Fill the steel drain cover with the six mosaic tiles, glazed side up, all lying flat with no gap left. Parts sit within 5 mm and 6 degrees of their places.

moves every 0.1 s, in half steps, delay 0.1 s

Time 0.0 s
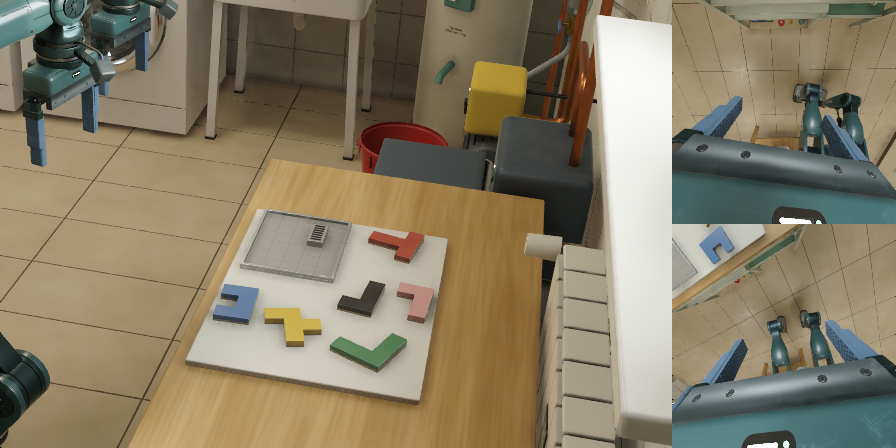C532 R419692602500600500459500409110e370649546 L424708692499600500459499409110e394676757

hold
B502501496
B506503485
B512506470
B519509455
B524511443
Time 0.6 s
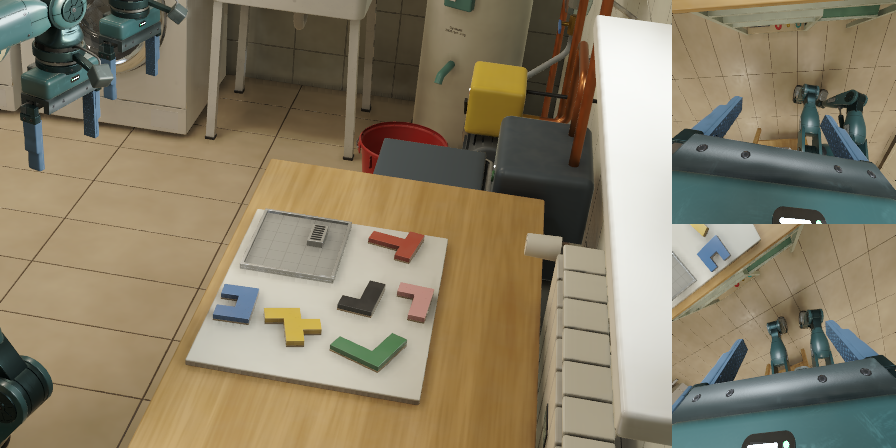C532 R420692597501600500454500411110e368649544 L430708687499600500454499411110e402676754

B528513434
B530514428
B532514426
B531513427
B529513431
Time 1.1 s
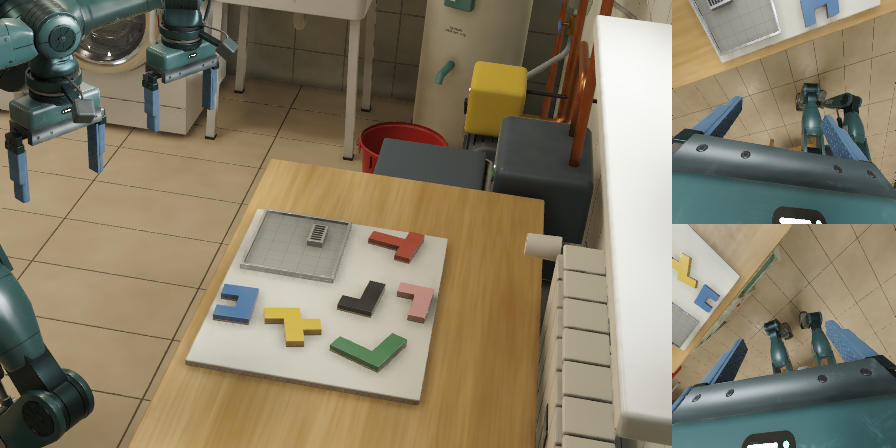C532 R423692570500600500431500427110e358649533 L457708654499600500431499428110e451676724

B525511438
B521510449
B516507463
B510505478
hold
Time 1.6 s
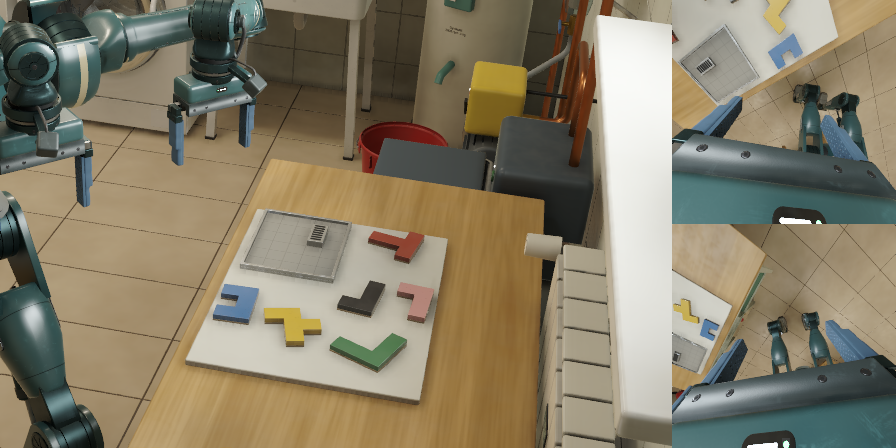C532 R420692553500600500420500440110e350649528 L469708630499600500420499440110e474676701

hold
hold
hold
hold
L516510493500500500490
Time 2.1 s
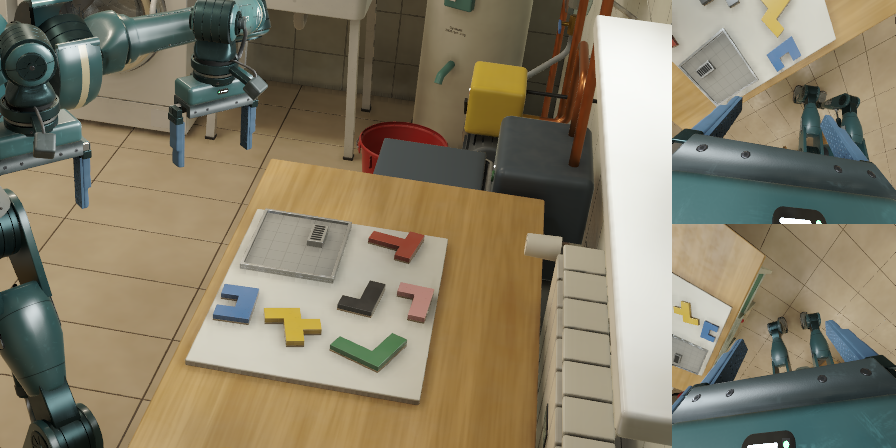C532 R420692554500600500420500440110e350649529 L468708630499600500420499440110e474676701

L532522484500498500500
L556538471500494500500
L573552460500492500500e515488476
L586560453500490500500
L596566449500486500500
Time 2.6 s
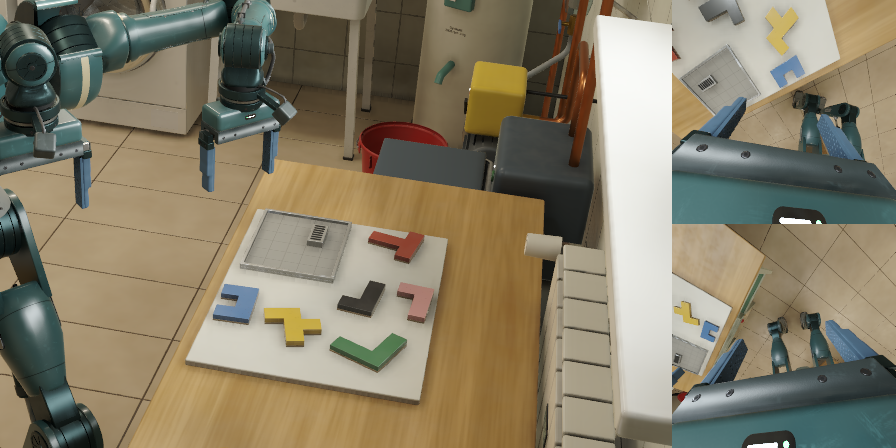C532 R420692554500600500420500440110e350649529 L483718623498600501423499436100e477673696

L599566449499486499500
L594564450499486499500
L594564450499484499500e524496433
L596566449499482499500e524506425
L594566450499484499500
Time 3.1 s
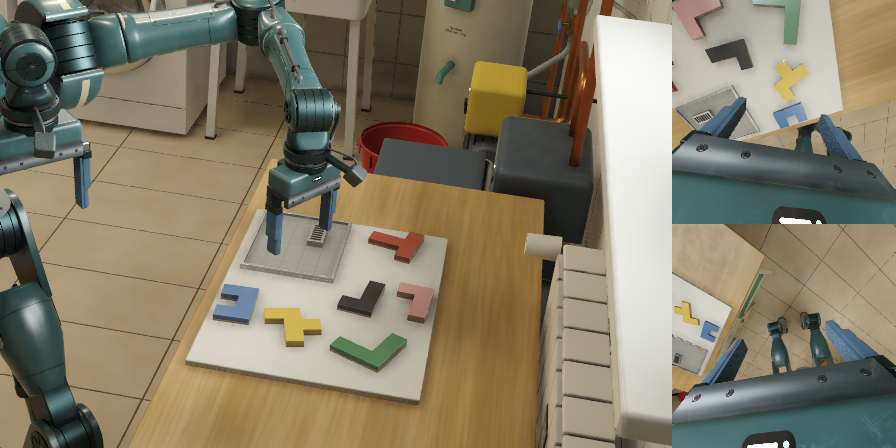C532 R420692554500600500420500440110e350649529 L509736610498600501433499425100e483670679

L594564450497484497500
L592566450499486499500
L589570450499486499500
L576570457499488499500
L559566469499492499500
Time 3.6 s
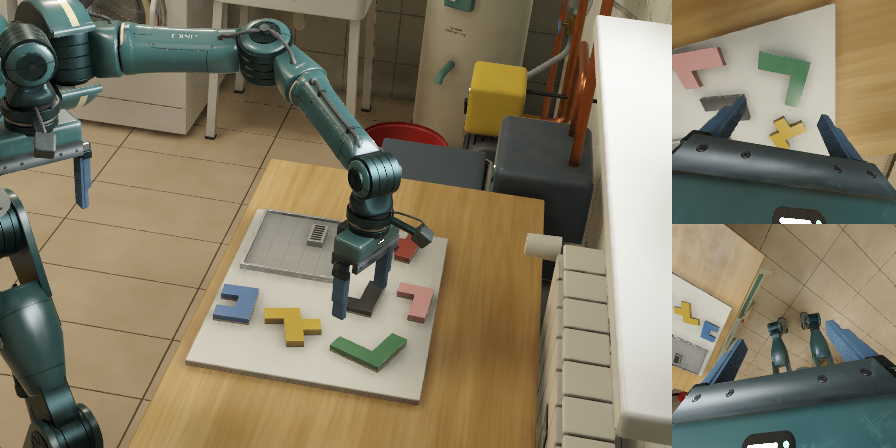C532 R420692554500600500420500440110e350649529 L532754599499600501443500418100e486678653

L537552480499496499500
L518538487499498499500
L507522493499498499500
L503512497
hold
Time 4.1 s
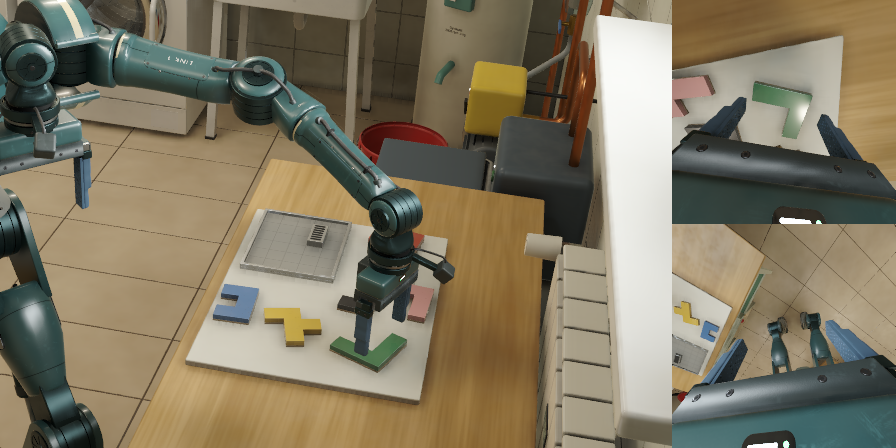C532 R420692554500600500420500440110e350649529 L538763596500600500445500416100e485685644

L500502500
hold
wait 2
L507512501
L513526501
L510534501
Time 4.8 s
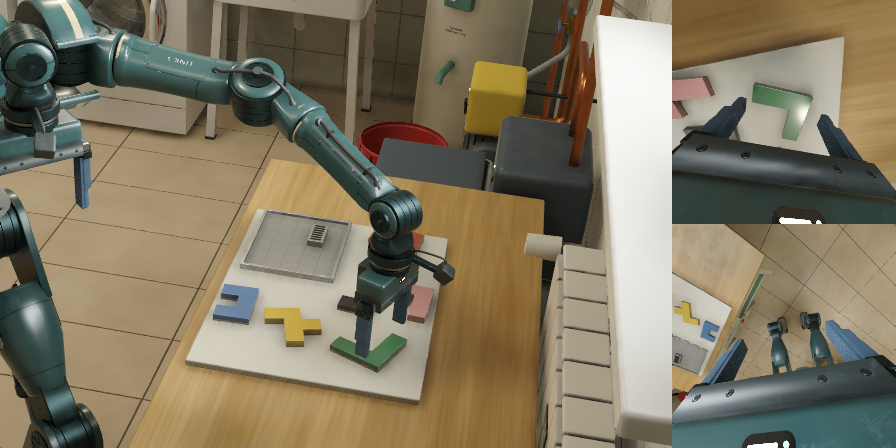C532 R420692554500600500420500440110e350649529 L538764596500600500445500416100e484686643

L504528499
L501518499
hold
L501502501
hold
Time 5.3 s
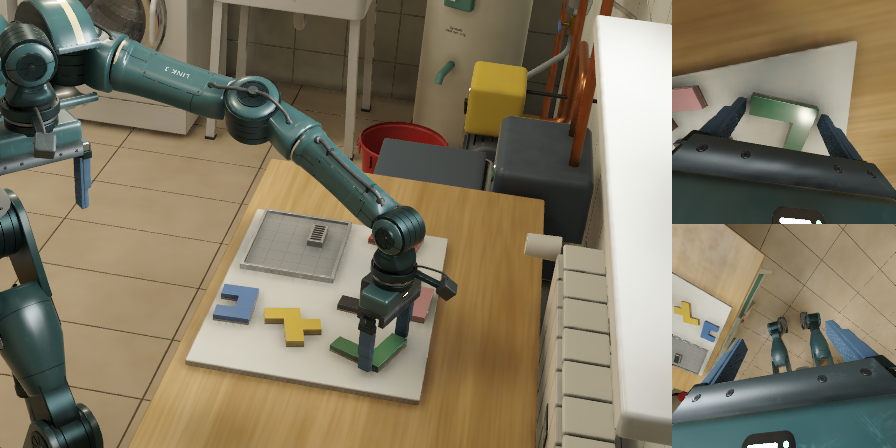C532 R420692554500600500420500440110e350649529 L539770596500600500445500416100e483691639

L500502500500502500479
hold
hold
hold
hold
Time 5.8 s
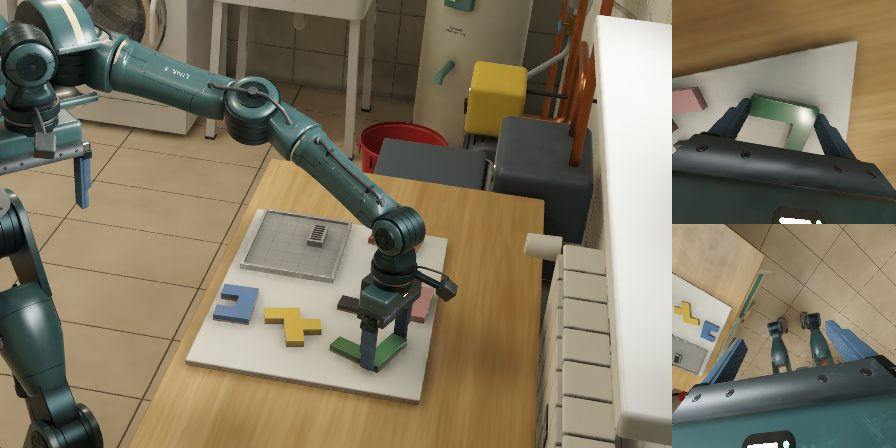C532 R420692554500600500420500440110e350649529 L540770596500600500444500417088e483691639

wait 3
L500482500
L500462506500496500500e510468518
L496446527500484500500e516446552
L486444551500472500500
L479462578500460500500
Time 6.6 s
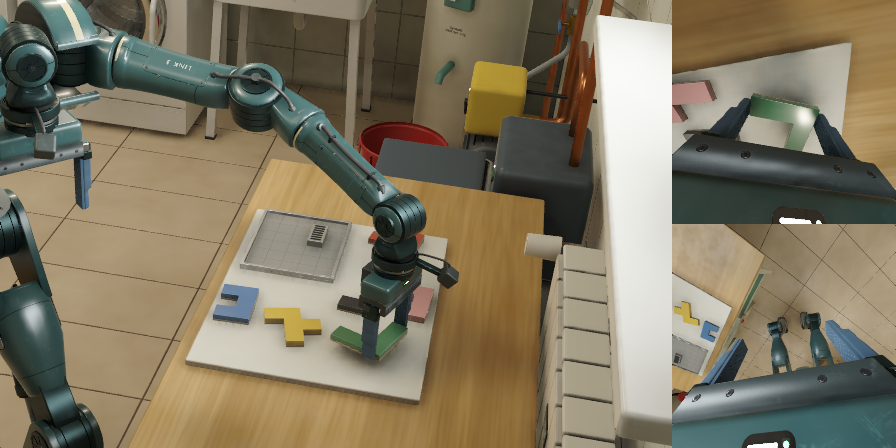C532 R420692554500600500420500440110e350649529 L539762599500600500451500413088e486682649

L474484592500450500500
L472498596501444501500
L472500593500442503500
L475500591499438501500
L476500589500436500500
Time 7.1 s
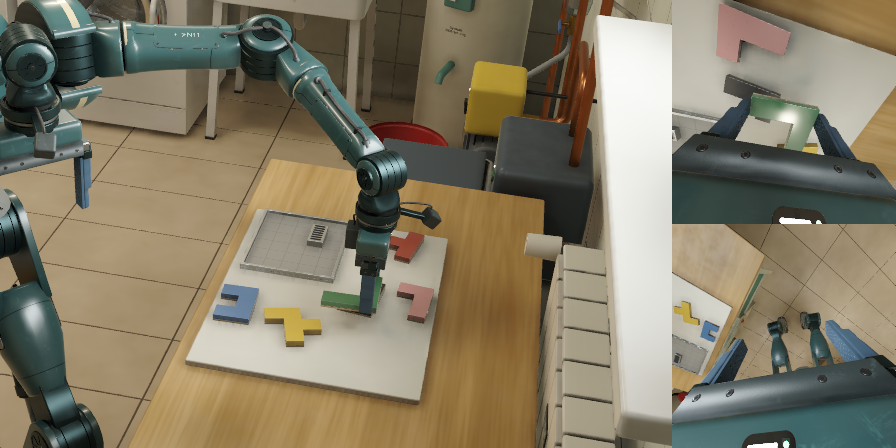C532 R420692554500600500420500440110e350649529 L532759623500600500497500400088e484678678

L476500586501436501500
L476500586501434501500
L476498586500434500500
L476498586500434500500
L476500586499436501500
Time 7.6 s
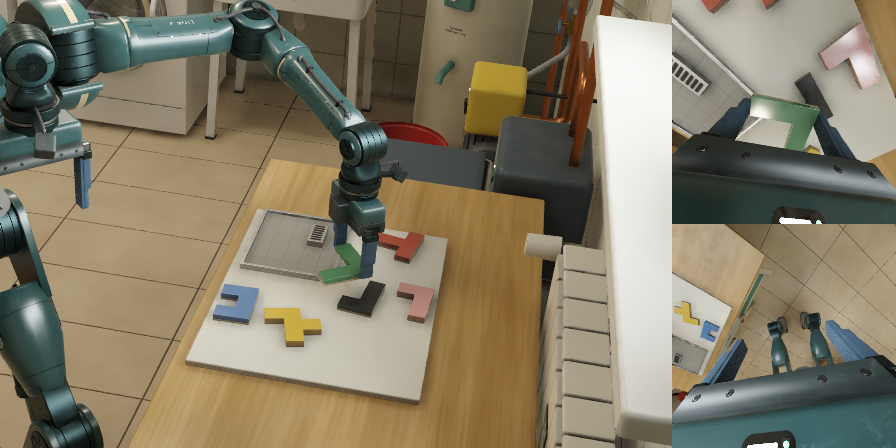C532 R420692554500600500420500440110e350649529 L525759646500600500554500416088e475682700

L476500589499436501500
L476500592500438500500
L475500593500442500500
L474500595500446500500
L474500592501452501500e437524553
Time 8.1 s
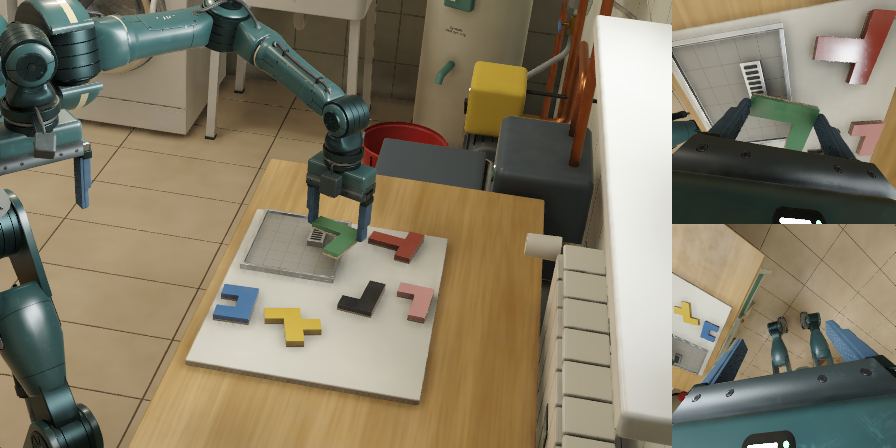C532 R420692554500600500420500440110e350649529 L519759668500600500588500453088e463686714

L478506582501462501500e445520541
L482514564500474500500
L490518538500486500500
L496518516500494500500
L500514503
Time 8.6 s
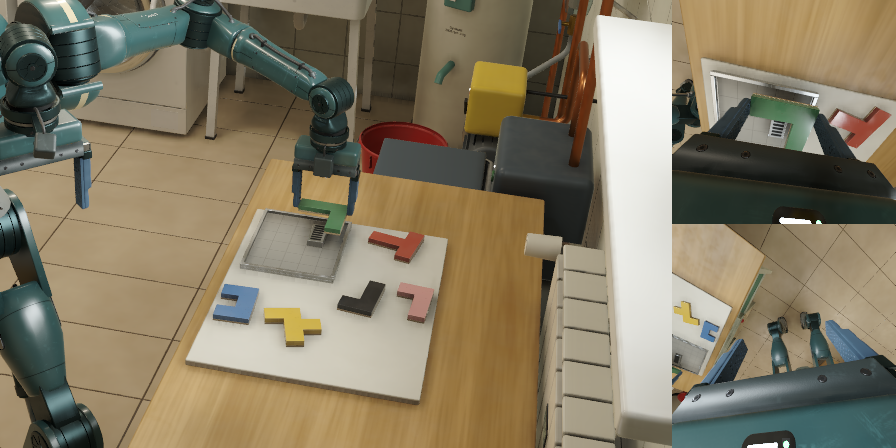C532 R420692554500600500420500440110e350649529 L514762687500600500598500482088e451690724

L500508500
hold
hold
hold
L501502496
L501504496
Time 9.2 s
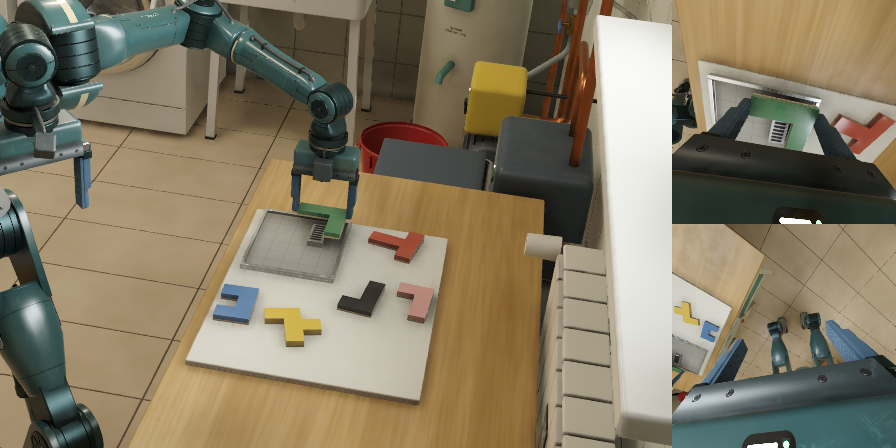C532 R420692554500600500420500440110e350649529 L514763687500600500598500482088e451690724

L501508496
L501514499
L500518500
L500518500
L500514500
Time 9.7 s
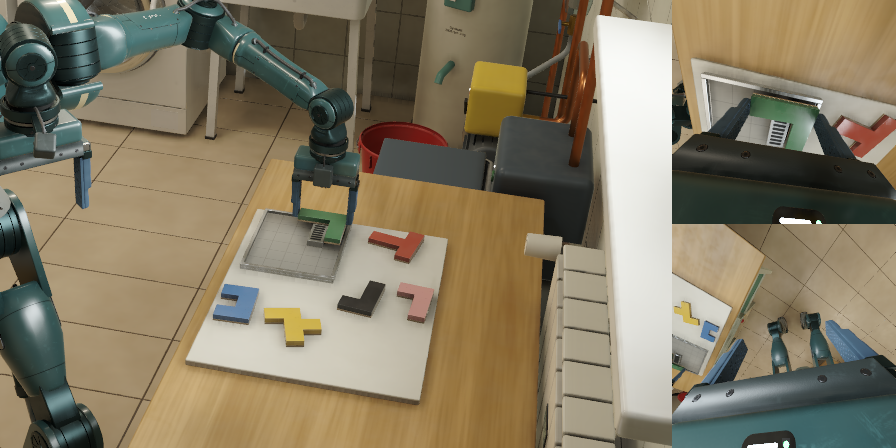C532 R420692554500600500420500440110e350649529 L514767686500600500598500482088e453689723

L501508501
L501504501
hold
hold
hold
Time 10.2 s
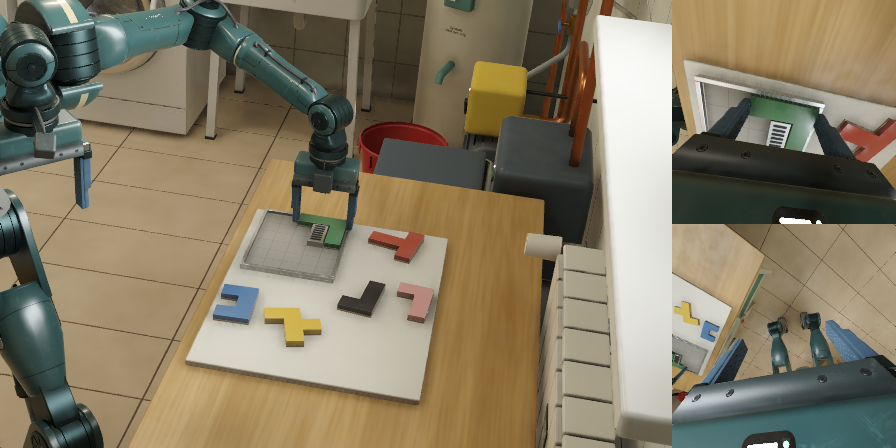C532 R420692554500600500420500440110e350649529 L514769686500600500598500482088e453689723

L500500500500500500510
L500500500500500500505
hold
hold
L501492499
L504476493
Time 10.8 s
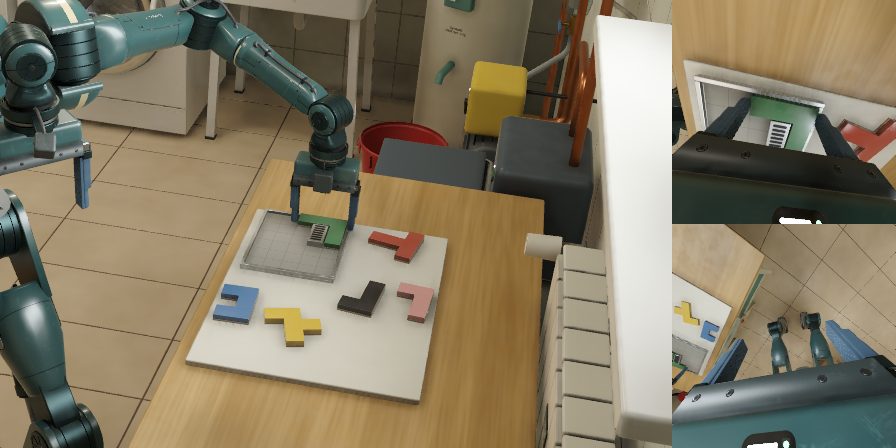C532 R420692554500600500420500440110e350649529 L514769686500600500598500482093e453689723

L511470469500502500460
L524476431500504500460
L535486399500506500460
L540496385500508500465
L542498387500508500500
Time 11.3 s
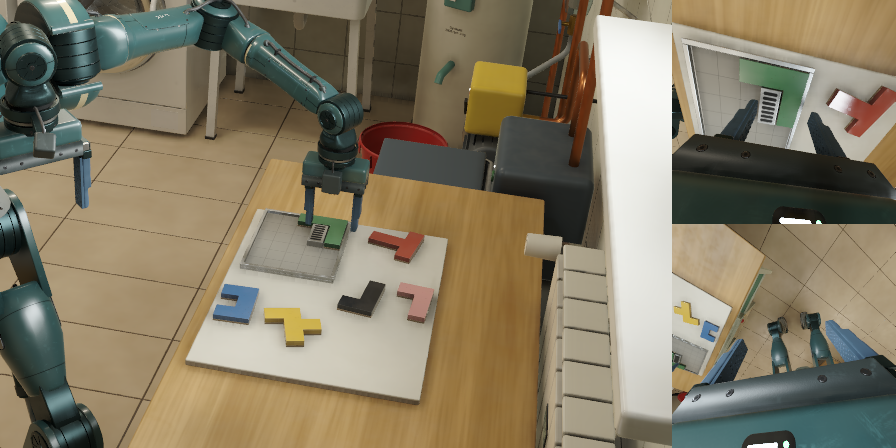C532 R420692554500600500420500440110e350649529 L520763670500600500598500479062e466685712

L542500384500508500500
L540500385500510500500
L538500388500508500500
L533500404500506500500
L528500423499504499500
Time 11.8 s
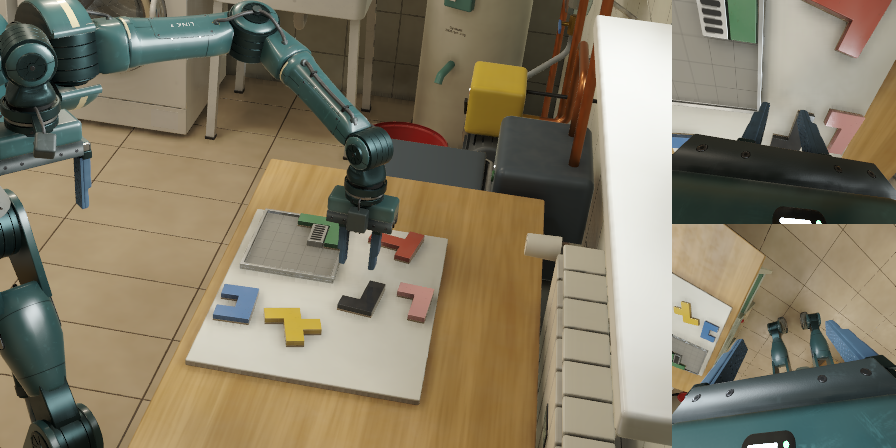C532 R420692554500600500420500440110e350649529 L531763641500600501596501472040e482681686

L520500446499504499500e515496445
L511498469e508494466
L506500486
hold
L501500499
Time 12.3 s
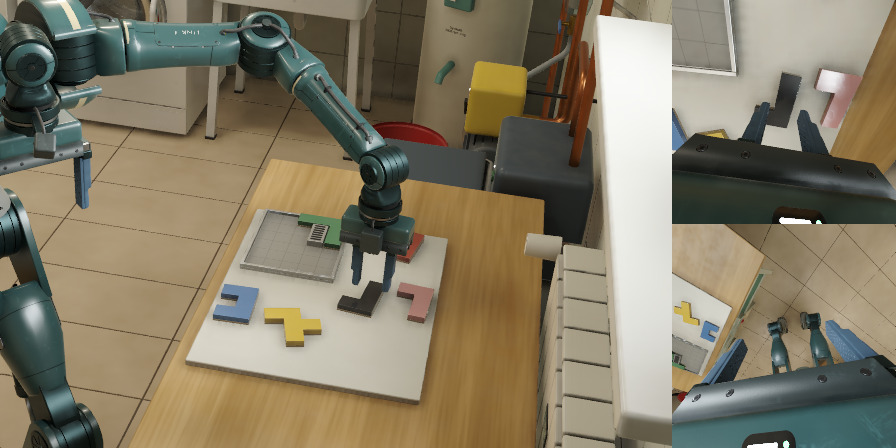C532 R420692554500600500420500440110e350649528 L535763631500600500595500470040e484680678

hold
hold
hold
L499516501
L499530501
L500532500
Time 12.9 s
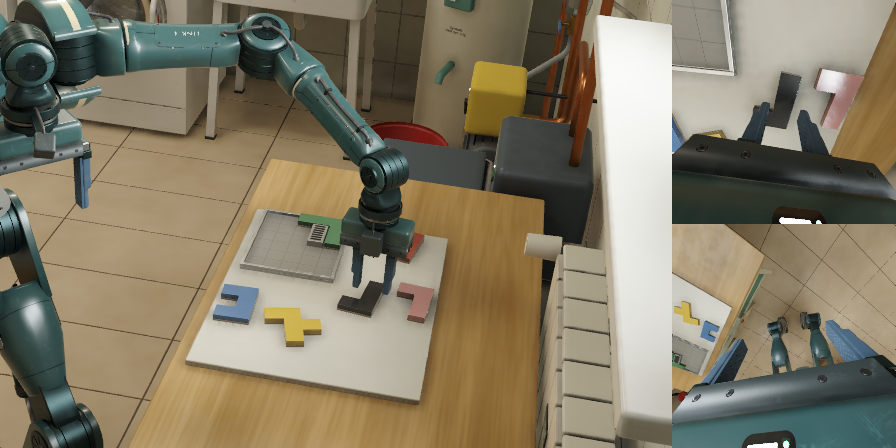C532 R420692554500600500420500440110e350649528 L535765631500600500595500470040e484680677

L500524500
L500514500
L500508500
hold
hold
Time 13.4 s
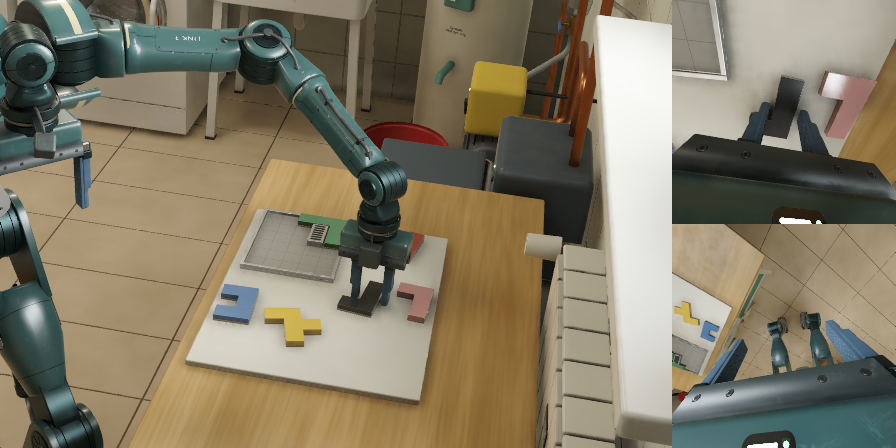C532 R420692554500600500420500440110e350649528 L535770631500600500595500470040e485682676

L500500500500500500479
hold
hold
hold
hold
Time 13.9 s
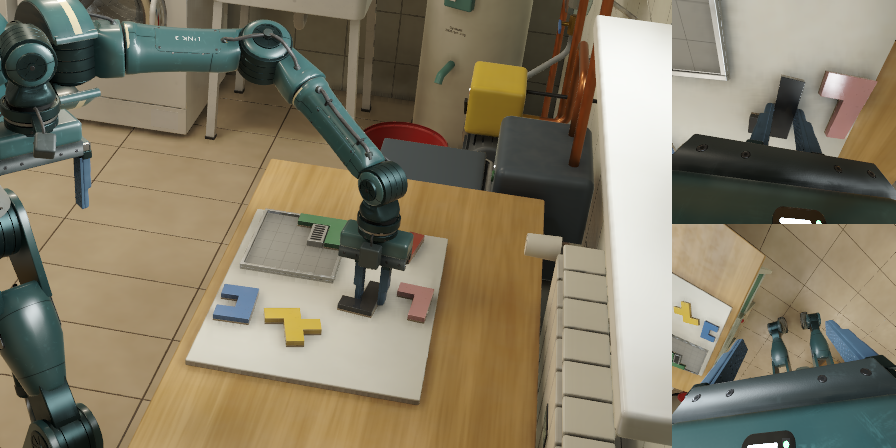C532 R420692554500600500420500440110e350649528 L535770631500600500595500470028e485682676

hold
L500482500
L496462501500504500500
L476450513500524500500
L453452527500544500500
L438468534500560500500
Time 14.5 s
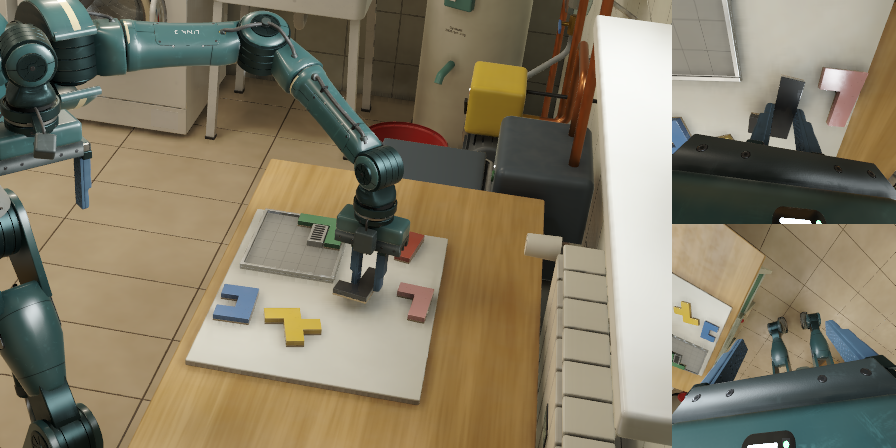C532 R420692554500600500420500440110e350649528 L530761633500600500589500455028e482680685

L429488537500570500500
L429498537501574501500
L434500536501574501500
L435500534500574500500
L432502534500574500500
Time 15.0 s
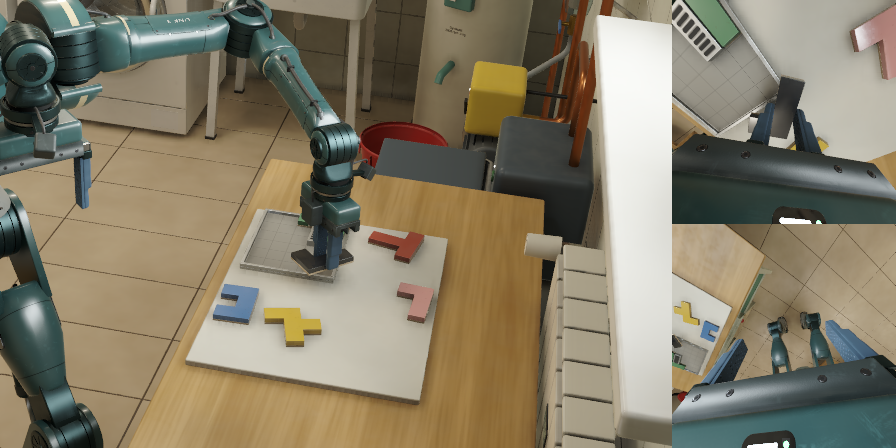C532 R420692554500600500420500440110e350649528 L512760642501600500542500409028e473682703

L431500536501572501500e456518555
L429500537501570501500e454524553
L434506536501558501500
L442512530500544500500
L463518520501526501500
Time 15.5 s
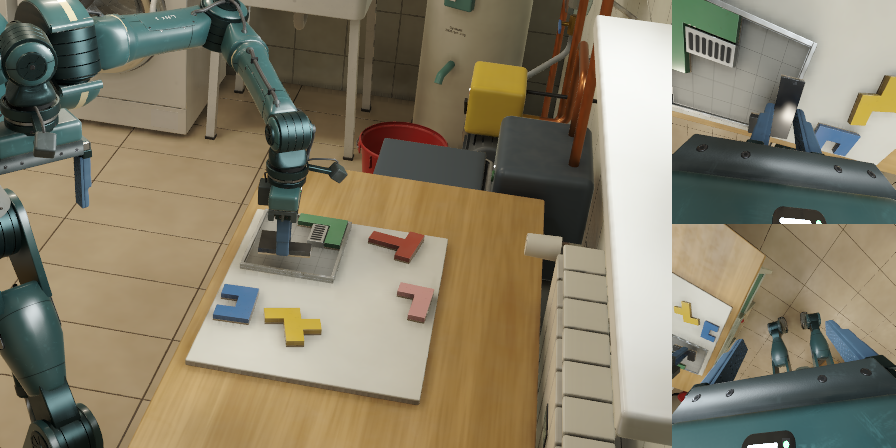C532 R420692554500600500420500440110e350649529 L494761651500600500487500401028e462686716

L484520507
L496516501500502500500
L500508500
L500502500
hold
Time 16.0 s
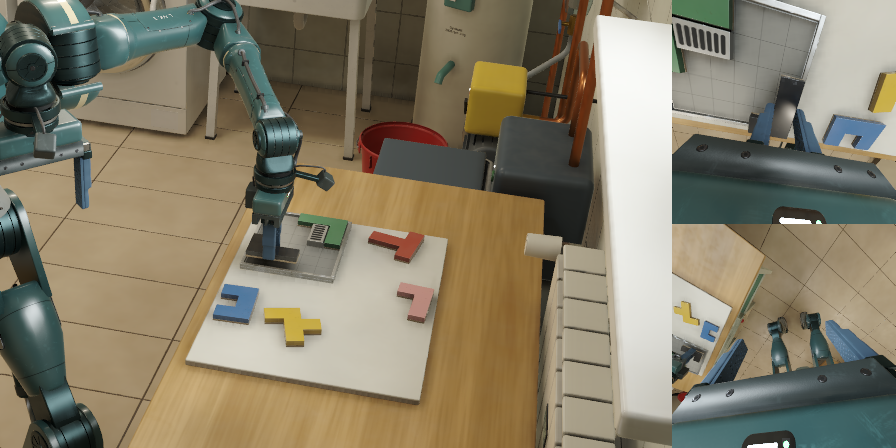C532 R420692554500600500420500440110e350649528 L492764652500600500482500402028e461686717

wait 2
L501502501
L503504503500498503500
L503508503
L500512500
L500514500
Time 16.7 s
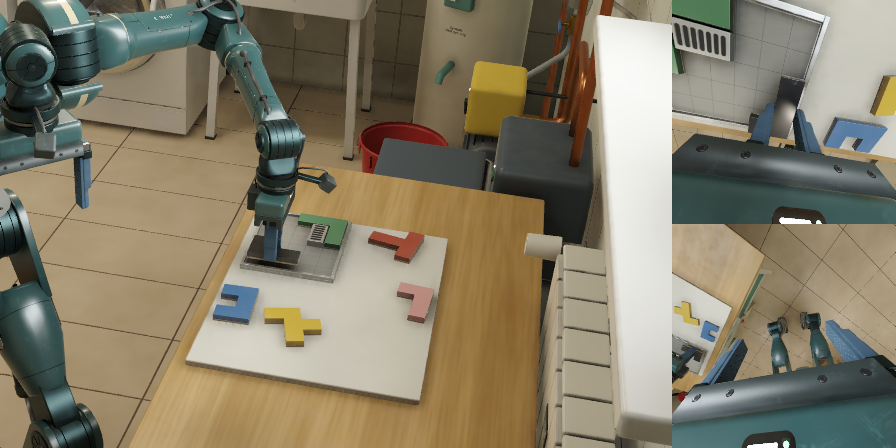C532 R420692554500600500420500440110e350649528 L493766653499600500483500401028e461686716

L500514500
L496510499
L494506497
L497504497
L499502499
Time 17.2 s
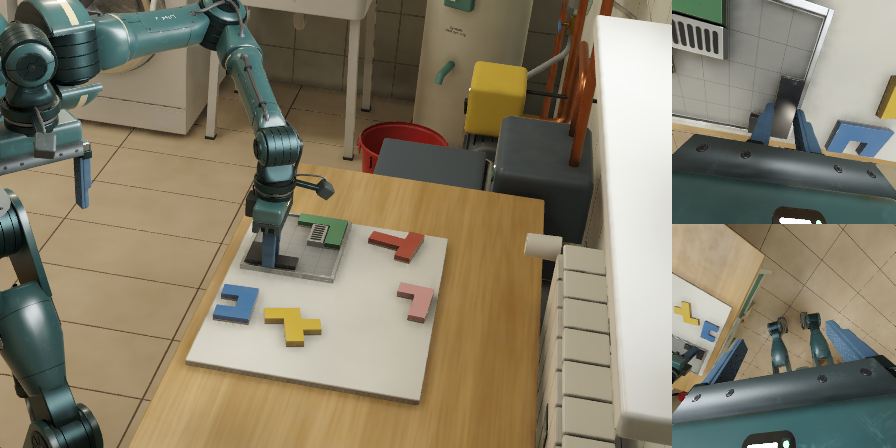C532 R420692554500600500420500440110e350649528 L492768652499600500483500401028e462686715

hold
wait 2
L500500500500500500510
L500500500500500500505
hold
hold
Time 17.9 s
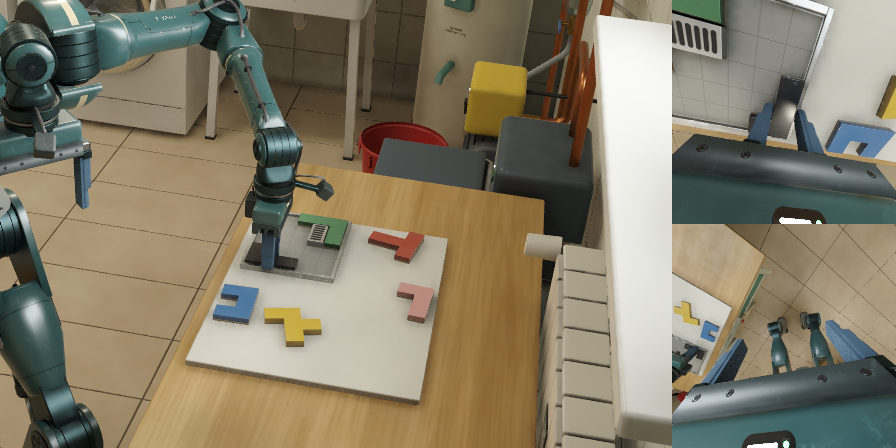C532 R420692554500600500420500440110e350649528 L492769652499600500483500401033e463686715

L500498500
L501484496
L504470484500498500540
L512470448500492500540
L522482412500486500540
L528492390500480500540
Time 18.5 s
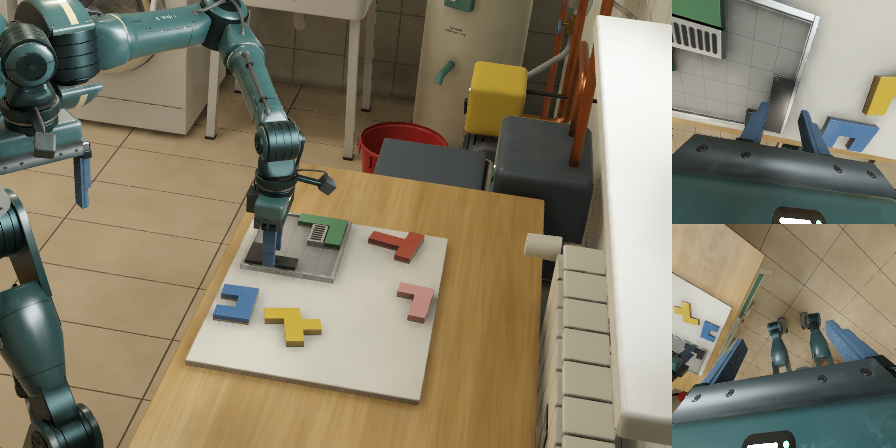C532 R420692554500600500420500440110e350649529 L493764648499600500486500401047e465685713

L529498385500476500540
L528498387499476499535
L526500394499480499500e543478391
L522500412500484500500
L518498431499490499500
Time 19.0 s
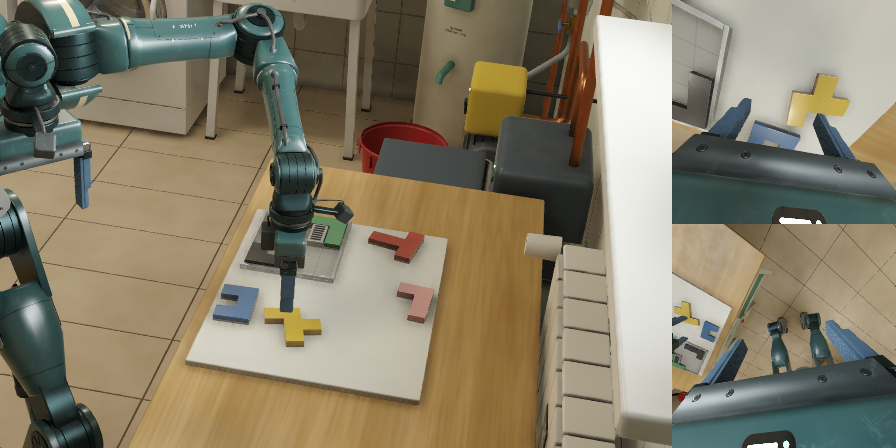C532 R420692554500600500420500440110e350649529 L501763616500600500506500400096e484678680

L510500456499494499500
L506500477
L503500491
hold
L501500499
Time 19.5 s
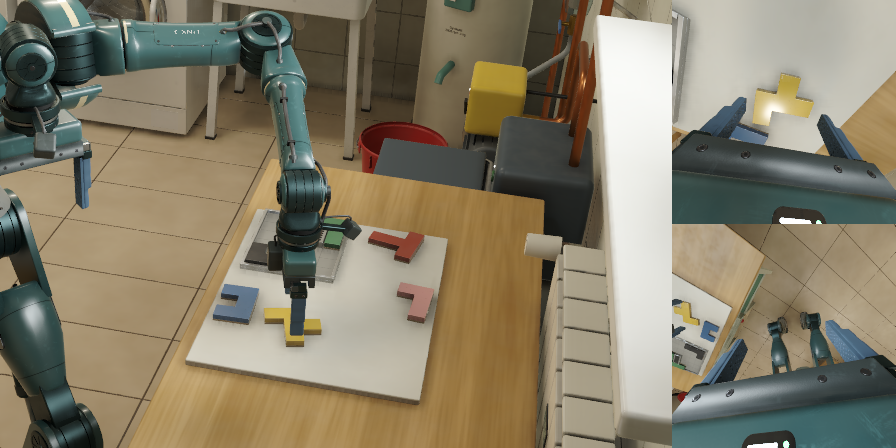C532 R420692554500600500420500440110e350649529 L504763608500600500511500401100e485678674

hold
hold
hold
L499514501
L499528501
L501532501
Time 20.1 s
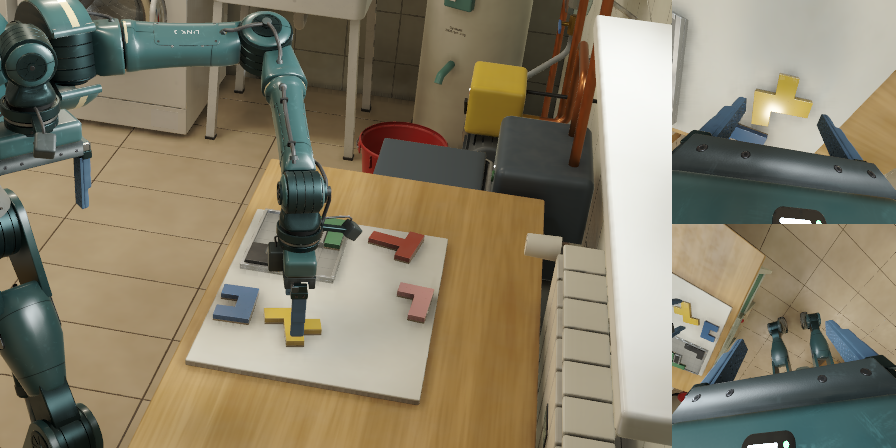C532 R420692554500600500420500440110e350649528 L504765608500600500510500401100e485679673

L503526500500498500500
L500516500
hold
L500502500
L500500500500500500479
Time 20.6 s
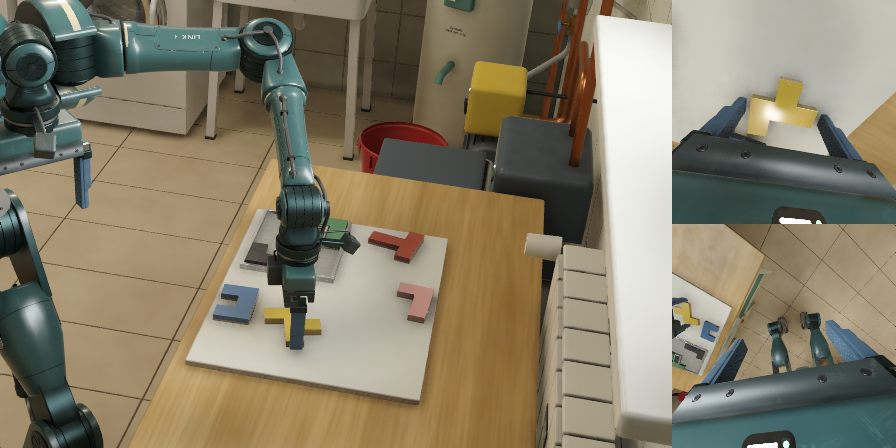C532 R420692554500600500420500440110e350649528 L504770608500600500511500401100e485680672

hold
L500500500
hold
hold
hold
L500480500
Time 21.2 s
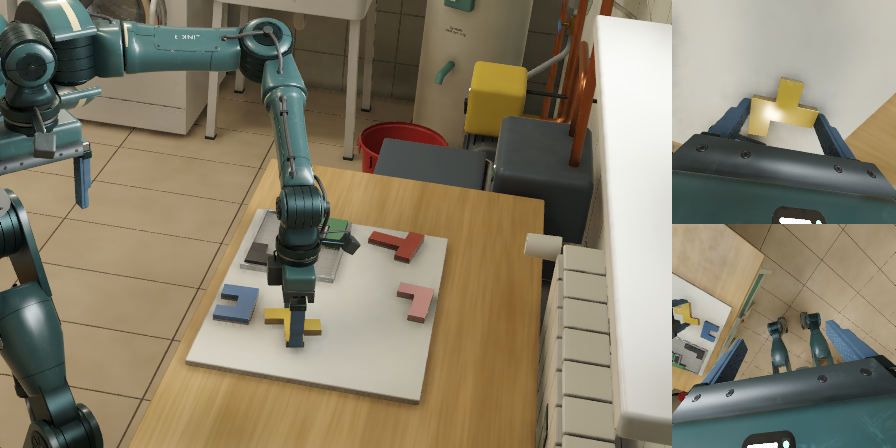C532 R420692554500600500420500440110e350649528 L504770608500600500511500401088e485680672

L501460507500502500500
L499450538500504500500
L495454576500508500500
L492470608500510500500
L492488622500512500500
